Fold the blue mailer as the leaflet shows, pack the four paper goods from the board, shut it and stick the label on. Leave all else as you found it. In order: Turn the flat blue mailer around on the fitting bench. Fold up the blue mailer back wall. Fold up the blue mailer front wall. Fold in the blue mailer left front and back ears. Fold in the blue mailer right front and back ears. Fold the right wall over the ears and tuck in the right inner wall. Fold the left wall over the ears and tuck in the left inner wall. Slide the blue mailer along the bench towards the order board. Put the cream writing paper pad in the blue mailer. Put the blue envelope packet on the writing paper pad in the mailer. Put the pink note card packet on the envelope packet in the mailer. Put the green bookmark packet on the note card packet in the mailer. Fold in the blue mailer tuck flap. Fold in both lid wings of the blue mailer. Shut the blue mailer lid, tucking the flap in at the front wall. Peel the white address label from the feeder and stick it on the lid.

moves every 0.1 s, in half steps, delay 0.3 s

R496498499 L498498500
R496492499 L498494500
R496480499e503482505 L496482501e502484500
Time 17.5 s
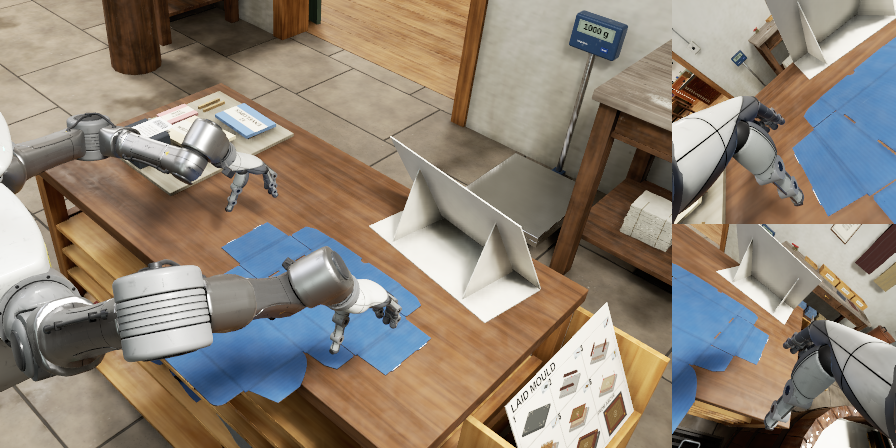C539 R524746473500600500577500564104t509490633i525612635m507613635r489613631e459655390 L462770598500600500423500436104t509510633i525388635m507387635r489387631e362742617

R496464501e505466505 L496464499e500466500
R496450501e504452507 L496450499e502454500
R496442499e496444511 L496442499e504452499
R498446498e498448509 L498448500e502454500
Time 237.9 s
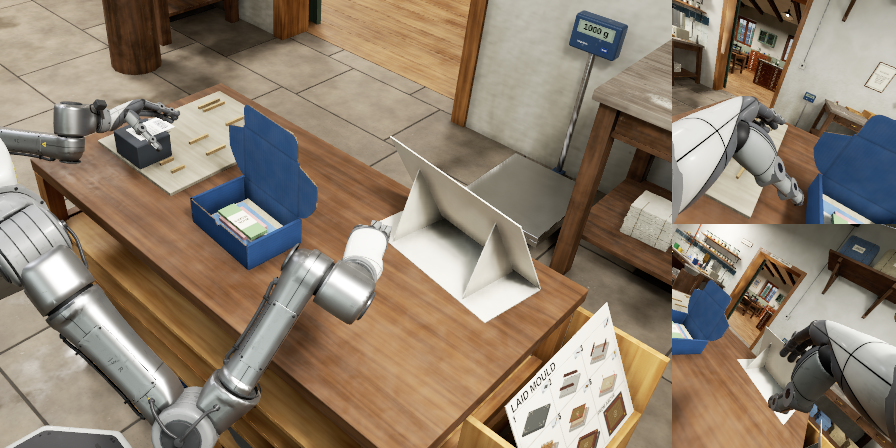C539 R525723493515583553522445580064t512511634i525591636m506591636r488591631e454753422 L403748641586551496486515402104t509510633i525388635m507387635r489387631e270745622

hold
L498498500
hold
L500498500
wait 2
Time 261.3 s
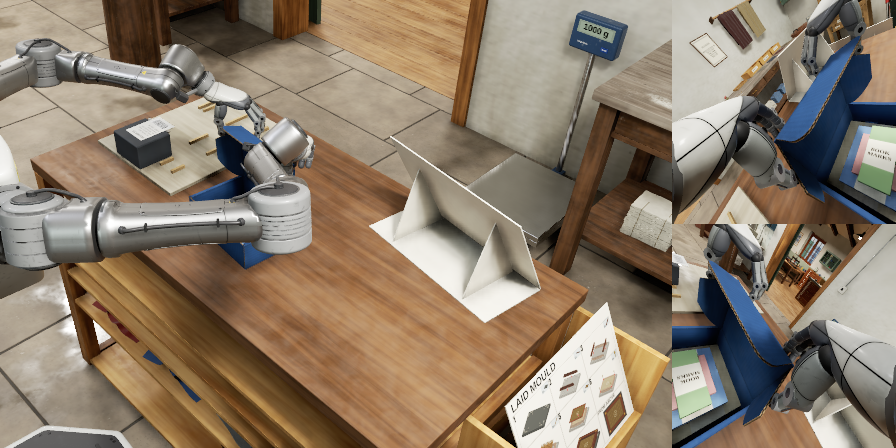C539 R487748597502598518524482596060t512512634i525588635m507588635r489589631e487686476 L452748637518598499402518489062t512489634i525412635m506411635r489412631e330709645

R469510480525510490500t501504500 L477510472505488476500t501496500
R457518464536496486500t501505500 L459518462510506463500t501495500
R451526453541484483500t500503500i500498500r500498500 L447526456515518456500t500498500i500501500r500501500
R451530453543478480500t500509499i500495499m500497499r500494500 L447530456517522455500t500492499i500505499m500502499r500504500
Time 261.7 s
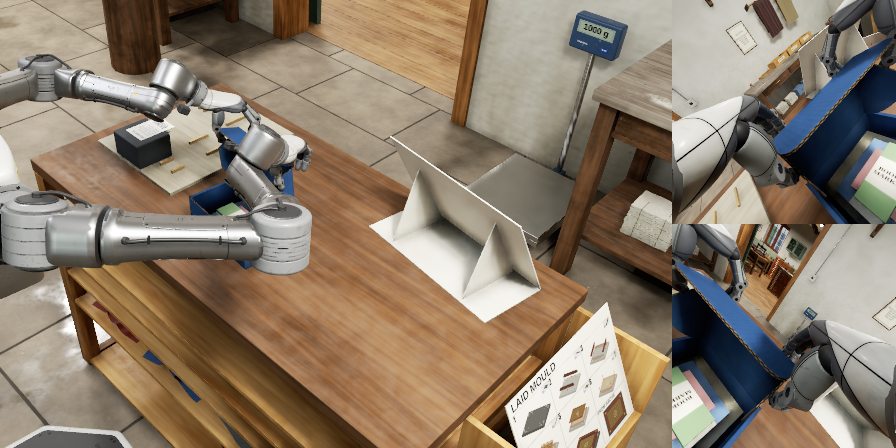C539 R483748597508596526543474586052t513514634i525582635m506583635r489583631e487696475 L452749634526596504409526468053t512487634i525418635m506418635r489418631e329718643

R456538457540470477500t501515498i499491499m500496499 L452538459517530457500t501486498i500509499m500504499r500505500
R460546460536462476500t500509499i500495500m500498500 L457546462520538463500t500489498i500507499r500504500
R466554465527454476500t500506499i500494499m500497500r500498500 L460552468520546469500t500491499i500507499m500504500r500503500
R473558469520450477500t499503499i500497499r500497500 L465556473520550477500t499496500i500504500m500502500r500503500
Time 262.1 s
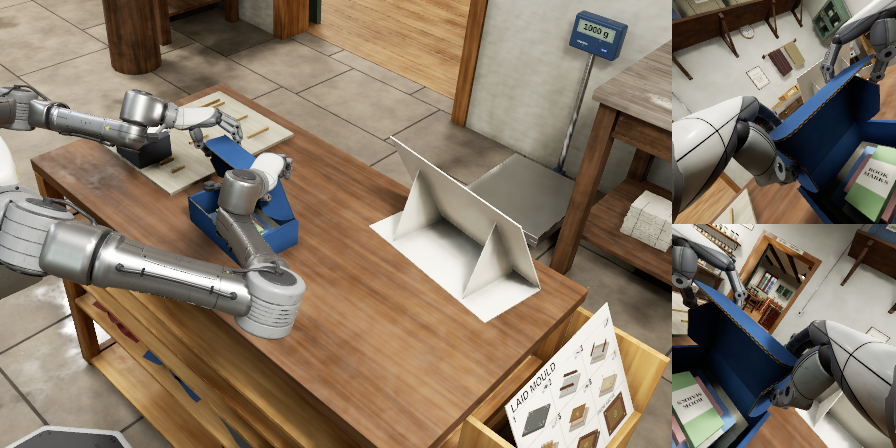C539 R474752589515584553528445579045t513518634i525580635m506580635r489579631e484718460 L443753626554584508418555483047t513482634i525419635m506420635r489420631e312737637

R482550475513456483500t500502500i500499500m500499500r500499500 L473548481517546484500t500499500i500501500m500499500r500501500
R490540484508466488500t500501500i500502501m500502500r500502500 L483538489512536491500t500501500i500498500r500498500
R496522493505480493500t500501500i500502500m500503500r500503500 L493522495505520497500i500497500m500497500r500496500
R500510498t500501500i500502500m500503500r500503500 L498510498502508500500t500500499
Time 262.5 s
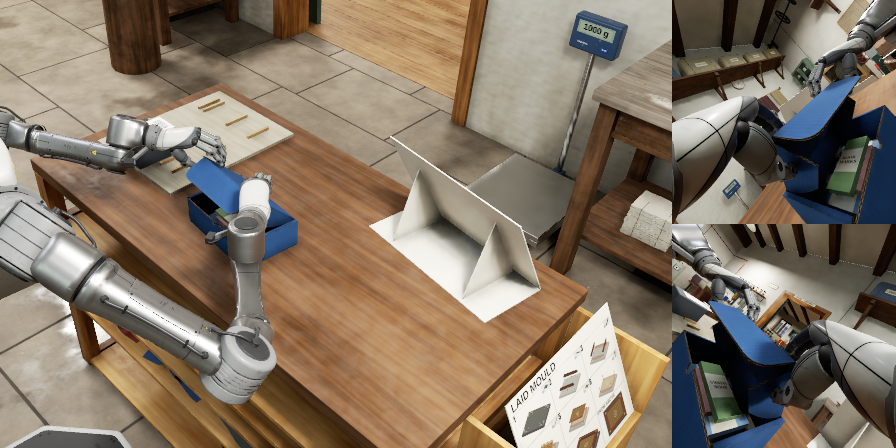C539 R466762583508571570492430571039t514521634i524576635m506577635r489575631e472742445 L435762619571570499431570517039t514478634i524423635m506424635r489425631e297747630

Rt500499500i500502500m500502500r500502500 Li500498500m500498500r500498500
Rt500500499r500502500
Rt500501500i500501500r500501500 Lt500499500
Rt500501500 Lt500499501
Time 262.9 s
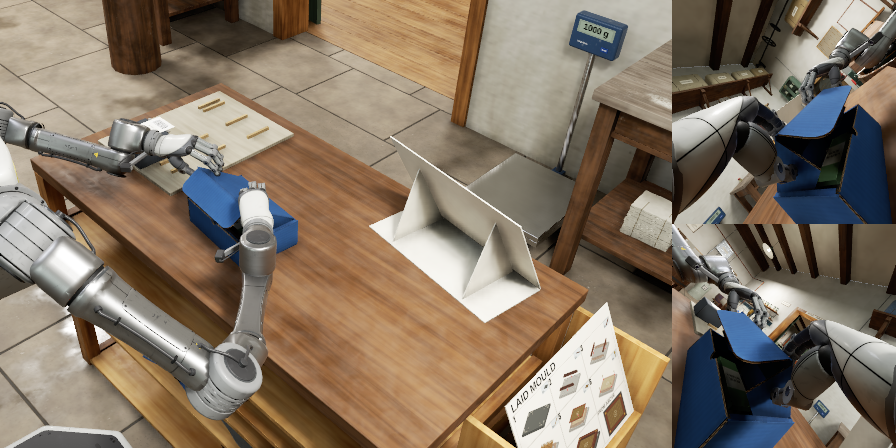C539 R465766582503569573481429568043t514520634i524579635m507580635r489578631e465750443 L434766618572569493435571528044t513481633i524420635m506421635r489421631e295745631

hold
R503498497i500501500m500501500r500501500 Lt500498501
R518488488t499497500i500506500m500505500r500505500
R535476474500502500500t499492500i500510500m500509500r500511500
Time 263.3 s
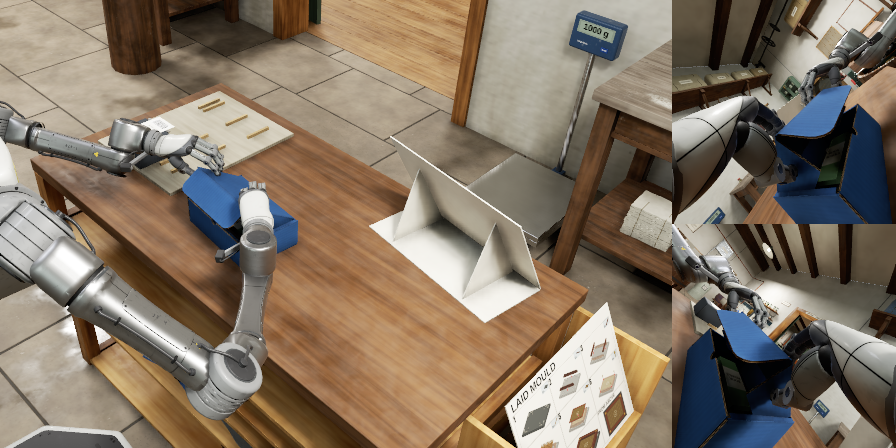C539 R465766582503569573481429568045t513519634i524580635m507581635r489580631e465750443 L434766618572569493435571528046t513481633i524419635m506420635r489421631e296744631

R545460461497508505500t499491500i500509500r500510500
R539448455492518510500t500499500i501500500m500500501r500502500
R510444473485532518500t500500501i500501500m500501500r500501500 Lt500498499i501501500
R481446496479546527500t500497500i500504500m500504500r500504500
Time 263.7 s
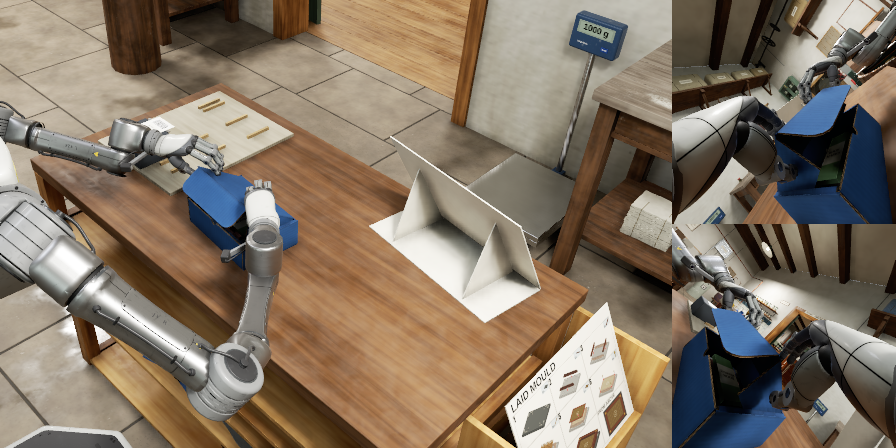C539 R470763579503569572482429568058t513514634i524588635m507588635r489588632e466748441 L434766618572569493435571528045t513480634i524419635m506420635r489421631e296744631

R469448507474554530500t499493500i500509500m500509500r500508500
R469450507472556531500t498490499i500510500m500510500r500510500e555366574 Li500502500
R467456509470556531500t498489500i500510500m500511500r500511500
R462462514468554530500t498489500i500510500m500511500r500511500
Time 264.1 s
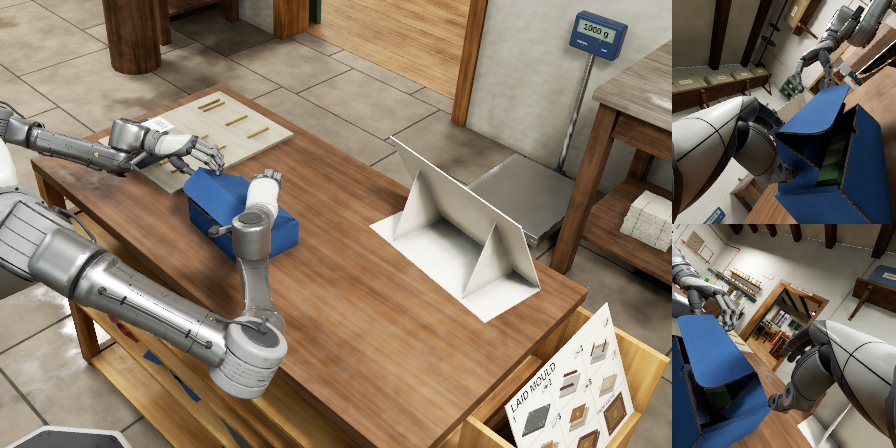C539 R471752574509577563511437577065t512510634i525592635m507591635r489592632e477726437 L434766618572569493435571528045t514480633i525418635m506420635r489421631e295745631

R454482531463548527500t498490500i500509500m500511500r500510500 Li499503500
R446506551456540524500i500504501r500507500e506460667 L500498498i499504500
R435532576449532521500i500503500e487468693
R428550590447526520500t500499500e463482705
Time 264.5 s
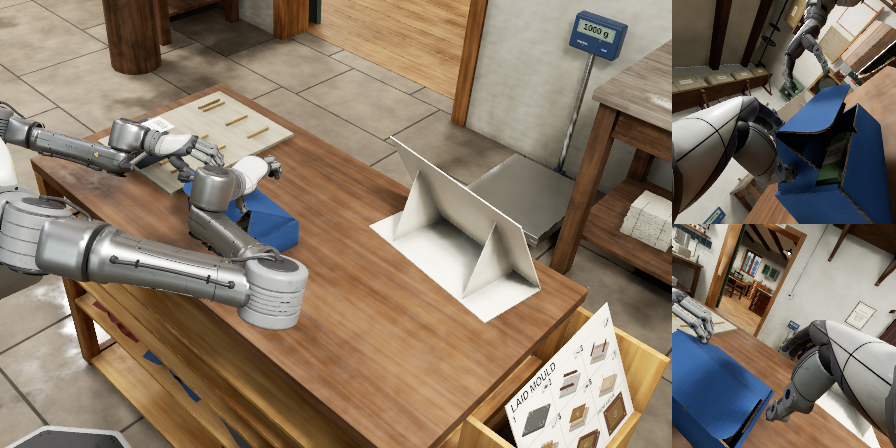C539 R465745576510590542553460574094t510496634i525606635m507606635r489607632e486706453 L434766618572569493435571528045t514480633i525418635m506420635r489421631e296745631

R430560583456518514500e452504672
R443560566469512509500i500502499e452514627
R462554541485506505500e464524578
R478544523m500498500
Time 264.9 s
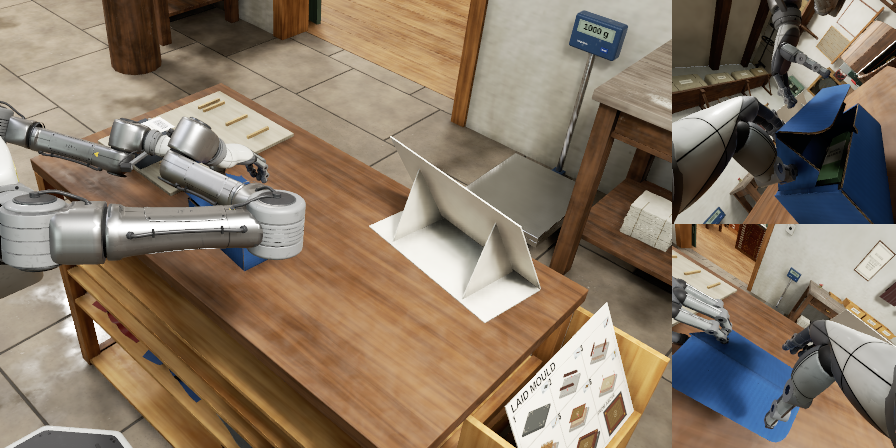C539 R452753590500600508573495568102t509491633i525609636m507611635r489612632e484700489 L434766618572569493435571528045t514480633i524419636m506420635r489421631e296744631

R492532510502500498500t501503500i500501499m500496500r500497500
R499518504505498495500t501505500m500495500 Li501503499
R502510502507498494500t500501500m500496500r500496499
R502510502508500492500t500508502m500498500r500496500
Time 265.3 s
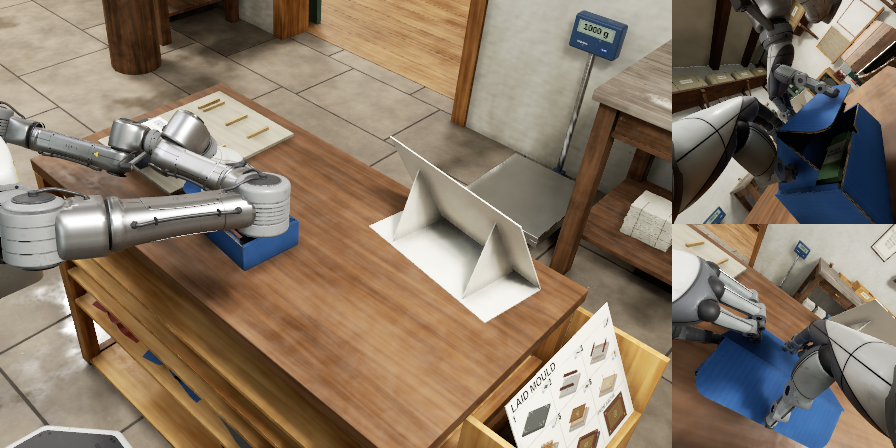C539 R446764598497600497576504565101t509491633i524606637m507610635r489612632e477704507 L434766618572569493435571528045t514480633i524419636m506420635r489421631e296745631

R504508501508500492500t500509502
R504506501510500490500t500510501i501503499m500499500r500497500
R505506503510500490500t499506500i501502499
R505506503510500490500t500505500i500503499 Lt500497500
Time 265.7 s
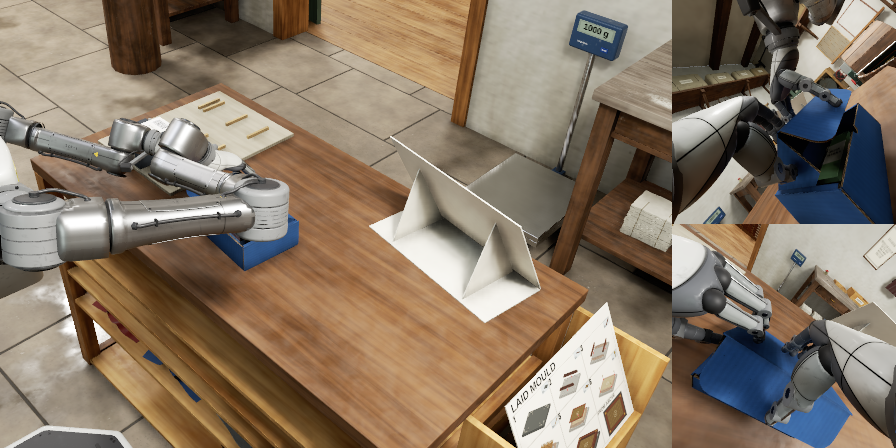C539 R446767599502600501576498565093t509495634i524603637m507605635r489606631e476707508 L434766618572569493435571528045t514481633i525420635m506420635r489421631e295745631

R504504501508500490500t500505501m500498500r500498500
R504504501508500490500t500505501i500504499 Li499502500
R504506499510500490500t500505501
R504506499508502492500t500504500
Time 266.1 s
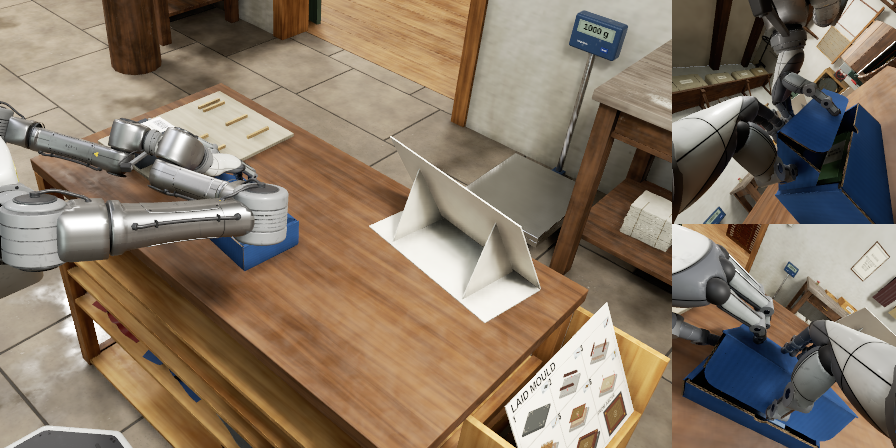C539 R448768601509599508575488565087t510499634i524601638m507605635r489604631e476710507 L434766618572569493435571528045t514481633i525420635m506420635r489421631e295745631

Rt499504500 Li500501500
Rt499503500
R500498498t499504500i500502498m500499500r500499500
Rt499504500
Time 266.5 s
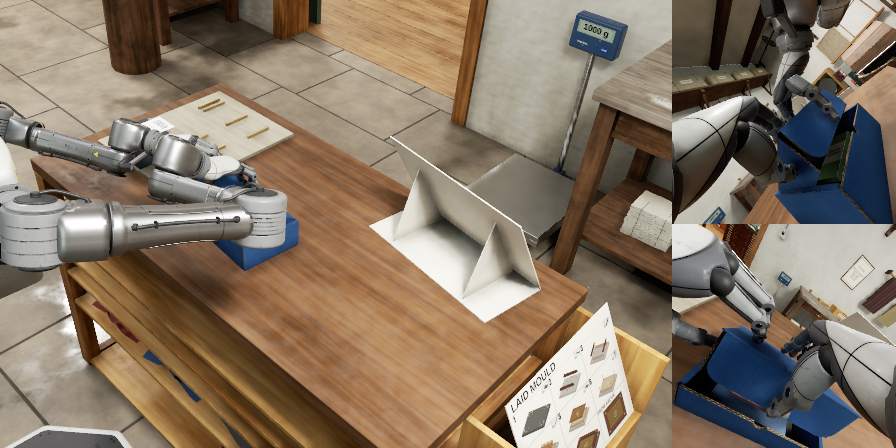C539 R449769601515598513575480564085t510501635i524602638m506603635r489602631e475712507 L434766618572569493435571528045t514480634i524420635m506420635r489421631e295745631

Rt499504500
Rt500504500i501503498m500499500r500499500
Rt500504500i501504498
R499500496t500504500i501504498m500499500r500499500 L502500498
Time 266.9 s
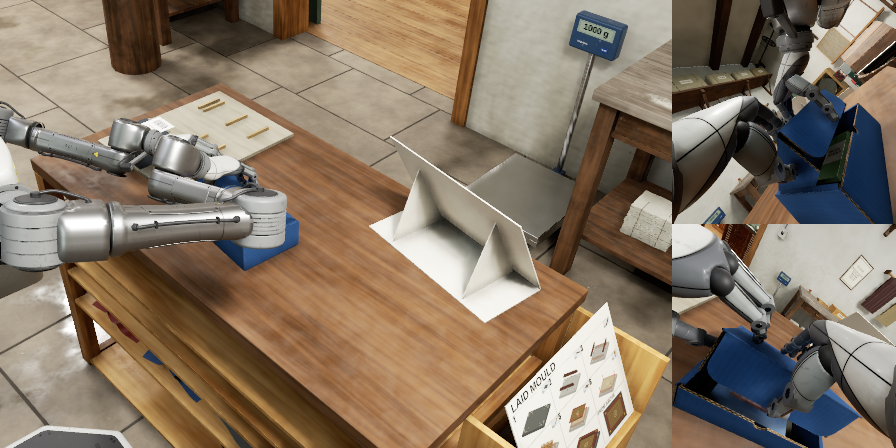C539 R449769601515598513575480564083t511502634i524599638m506602635r489601631e475712507 L434766618572569493435571528045t514480634i524420635m506420635r489421631e295745631

R499502496503498497500t500505500i500504498m500499500r500499500 L503500497i501501500
Rt500504500i500503498m500498500r500498500 L505500495
R502502498505500495500t500504501i500503498 L502498498i501500500m500499500r500499500
R502506498507500492500t500504501i500503498m500498500r500498500 L492488512t500501500i500495500m500495500r500495500
R499512496508500490500t500505500i501503497 L480476529t499507500i500489500m500491500r500489500
R494516493508500492500t500504500i501504498 L463464547498498500500t498509500i500490500m500491500r500489500
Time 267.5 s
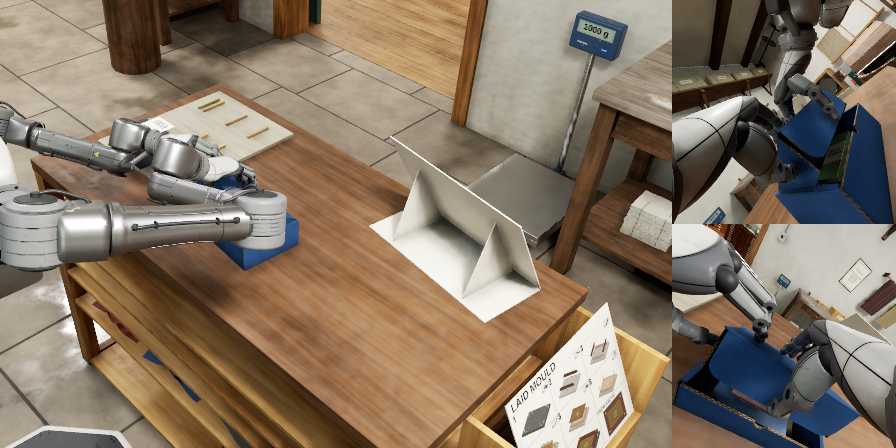C539 R448769601516598514574479564079t511504634i524598638m506601635r489600631e475713507 L434766618572569493435571528045t514480634i525420635m506420635r489421631e296745631

R492516492507500494500t499503500 L451458558491494504500
R492514492498500502500t500504500i500498499m500497500r500498500 L450462554479484509500i500499500r500498500
R494514491488500513500t500504500 L457470544466474514500m500499501
R496510493482500520500t500504500i500496500r500499500e504484501 L463478535459468517500
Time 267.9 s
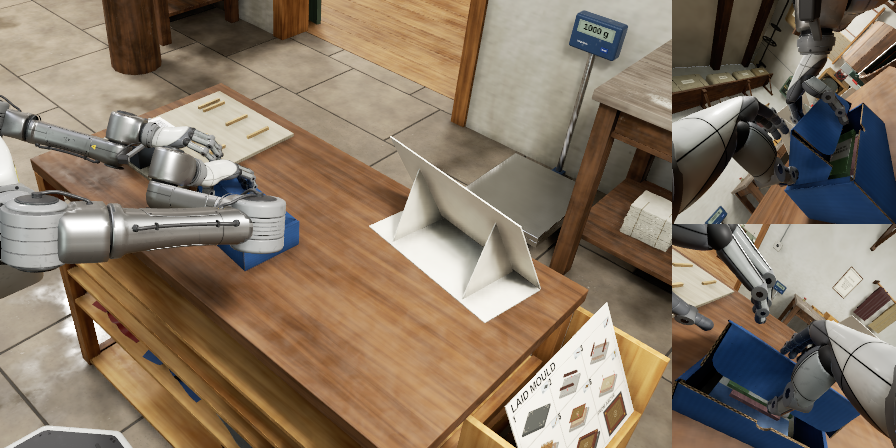C539 R448771601521596519572472563077t511506634i525600637m506599635r489598631e474715507 L430762624572569493435571527059t513486634i525410635m506411635r489411632e292739634

R497506495480500523500t500503500r500499500 L464478532457466518500
R499504496485500516500t500504500i500498500 L464480532457466518500
Rt500505500i500497500 L464480532459468517500
R499502496t500507500m500495500r500499500 L471484527467474516500
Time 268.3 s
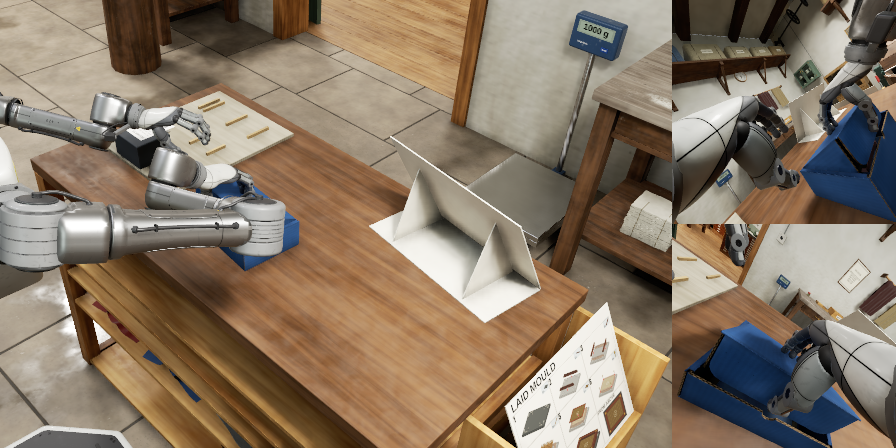C539 R447773600515598513574480564077t511506634i525600636m507600635r489597631e475715507 L421756634567573488427568501064t512489634i525409635m506408635r489408632e282731635

Rt500509500i500496500m500494500 L480486519474480512500
Rt500510500i500495501r500498500 L490490508485488505500
Rt500511500m500493501
Rt500512500i500494501m500492501r500498500
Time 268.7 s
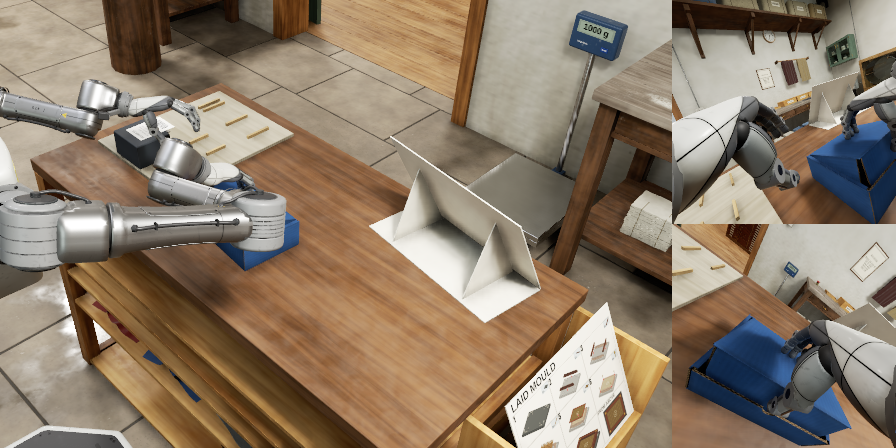C539 R446773599509599508575488565078t511506634i525599636m507600635r489596631e475714507 L413753641562576481423554466064t512489634i525409635m506408636r489409632e276725635

Rt500513499i499493500m500492500r500498500
Rt500513499r500498500 L499498496
Rt500514499i499492500m500491500r500498500
Rt500516499i500490500m500489500r500497500
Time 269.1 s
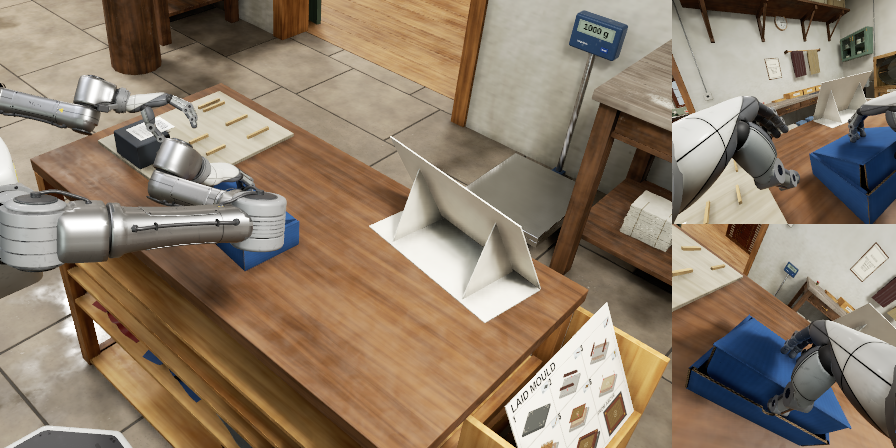C539 R447773599509599508575488565075t512508634i525598636m507600635r489594631e475714507 L412752642561576478423549459064t512489634i525409635m506408636r489409632e274723635

Rt500517498i500489500m499488500
Rt501517498i499488500m499487500r500497500
Rt501518497i499487499m499486499r500497500
Rt501518497i499486499m500485499r500497500
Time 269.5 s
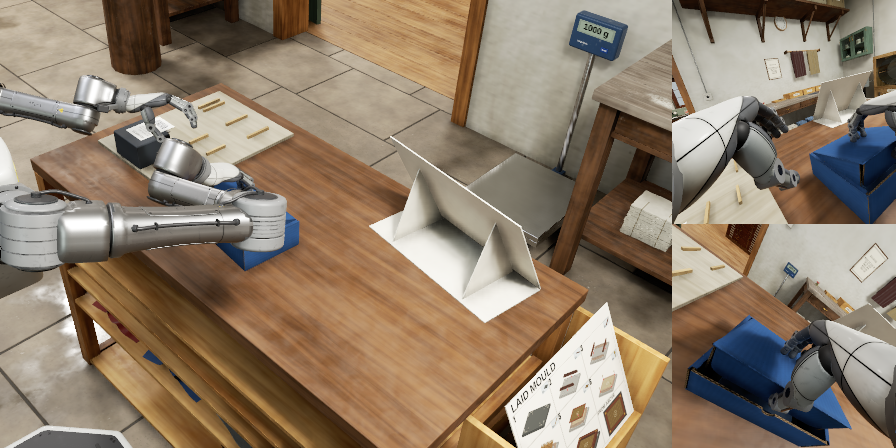C539 R447773599510599508575487565069t512513634i525597636m507599635r489591631e475714507 L412752642561576479423549459064t512489634i525409635m506408636r489409632e274724635

R497506495497500505500t501519496i499485499m500485499r500497500
Rt501520496i499484499m500484499r500496500
Rt501521496
Rt501520496i499484499
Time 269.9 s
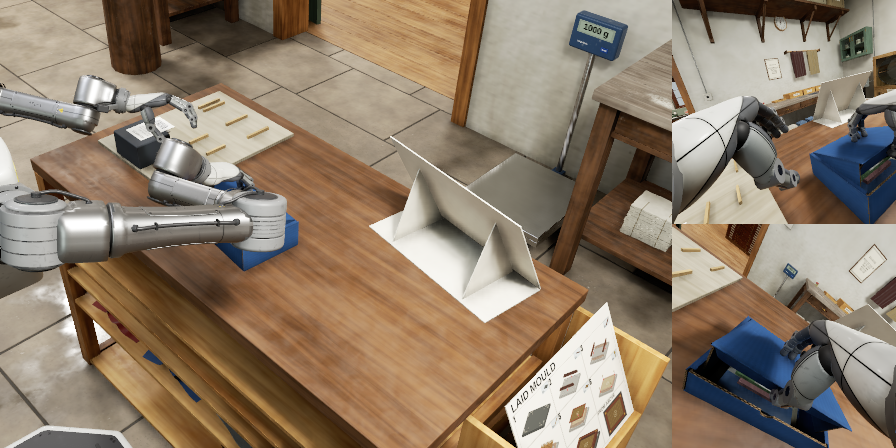C539 R447773600510599508575487565059t513519634i525593635m507596635r489588631e475713507 L412752642561576479423549459064t512489634i525409635m506408636r489409632e274724635

Rt500515497i499487499
Rt500511498i500489499m500487499
Rt500508499i500491500m500488499
Rt499505499i500493500m500489499r499498500
